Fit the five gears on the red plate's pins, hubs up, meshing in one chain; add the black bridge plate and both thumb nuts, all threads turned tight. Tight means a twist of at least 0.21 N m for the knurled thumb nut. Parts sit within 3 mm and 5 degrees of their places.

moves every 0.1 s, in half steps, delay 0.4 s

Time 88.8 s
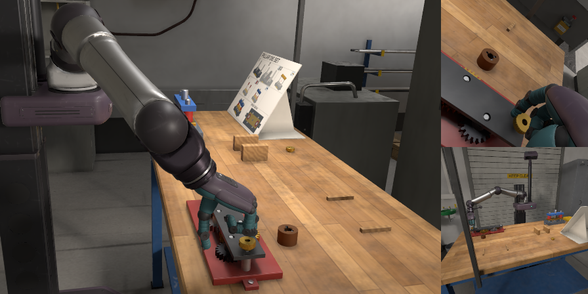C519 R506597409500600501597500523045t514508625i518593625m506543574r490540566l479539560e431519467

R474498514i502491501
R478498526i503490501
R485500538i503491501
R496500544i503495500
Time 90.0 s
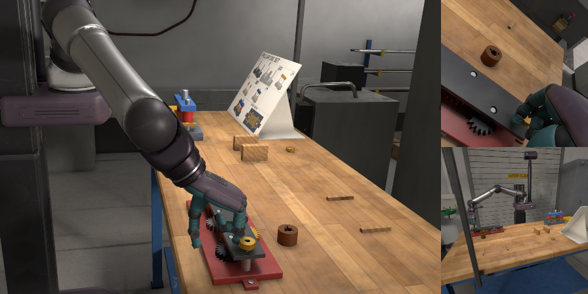C519 R502597412500600500598500521037t514508625i517576625m506543574r490540566l479539560e426512467

R493498459i495505499
R483498471i495496500
R475498489i496492501
R473498500i496489501
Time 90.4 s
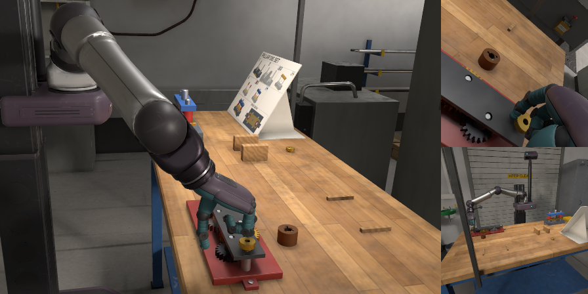C519 R506597410500600501597500523045t514508625i520592625m506543574r490540566l479539560e431519467

R472498513i499487501
R476498524i502486501
R482500535i503486501
R493500544i503490501
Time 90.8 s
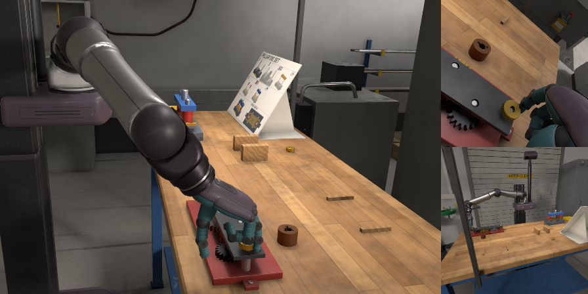C519 R504597405500600500598500522047t514508624i513596624m506543574r490540566l479539560e430521466

R504500541
R513500530i501503500
Ri501505500
R508500509i500508500
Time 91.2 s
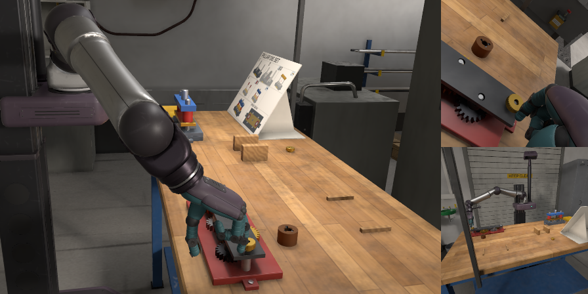C519 R500597406500600500598500520039t515508625i513581625m506543574r490540566l479539560e426515466

Ri500508500
Ri499509500
Ri499510500
Ri499510500
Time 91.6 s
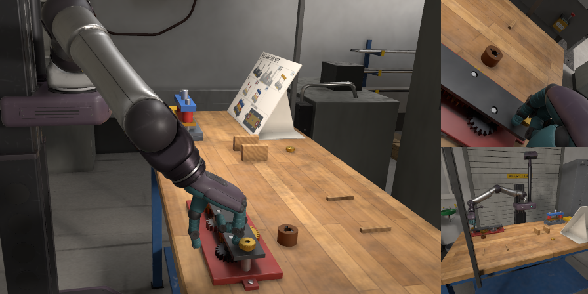C519 R502597412500600500598500521037t514508625i516577625m506543574r490540566l479539560e426511467

R506498500i499509500
R511498496i498509499
R518498492
R519498482
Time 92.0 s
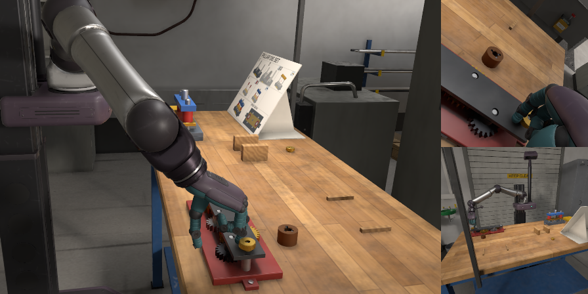C519 R502597412500600500598500522039t514508625i516582626m506543574r490540566l479539560e426511467

R515498471i497505499
R506498463i496502499
R496498465i496496500
R485498471i497493501
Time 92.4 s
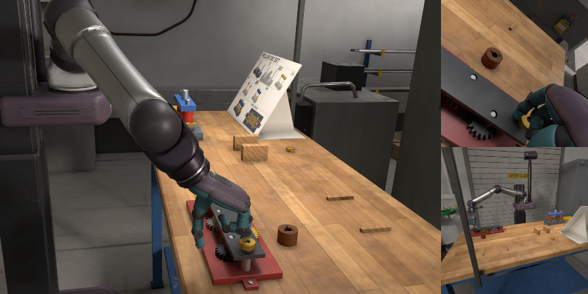C519 R503597412500600501598500522042t515508625i517586626m506543574r490540566l479539560e427512467

R477498480i499490501
R473498492i501489501
R473498506i502489501
R474498520i503488501
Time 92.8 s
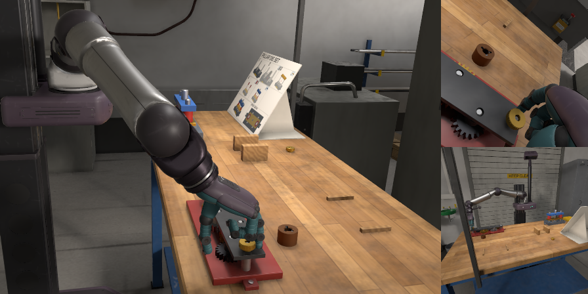C519 R506598407500600500598500522046t515508625i513596624m506543574r490540566l479539560e431521466

R479498532i503488501
R487500542i503492501
R498500541i503499500
R509502532i502503500
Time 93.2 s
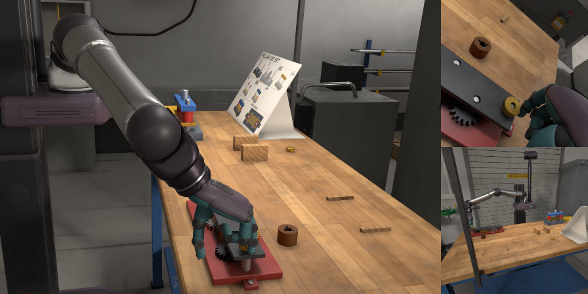C519 R503597404500600500598500520043t515508625i512590625m506543574r490540566l479539560e428518466

R515500519i501505500
R519500509i501506500
R520498496i500508500
R522498484i499510500
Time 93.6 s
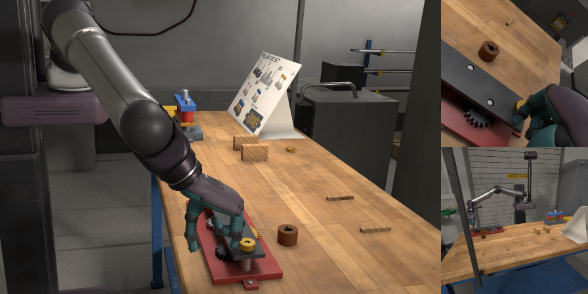C519 R500597410500600500598500521037t515508625i515577625m506543574r490540566l479539560e425512466

R517498472i498511500
R509498463i496511500
R499498459
R486500464i495498500
